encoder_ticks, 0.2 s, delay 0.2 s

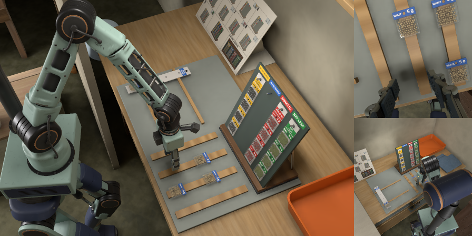R joints -37 30 -40 126 34 36 -45, 413 20 79, 0 1 -100, 30 -95 -1, 57. Torso joints 384. Base. Camera 416 -723 1303, 2 60 -80, 100 -7 -3
1630,2386,1598,3478,2434,2453,1533,57,384,0,0,2048

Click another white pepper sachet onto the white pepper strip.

1775,2435,1605,3420,2454,2473,1397,57,383,0,0,2048
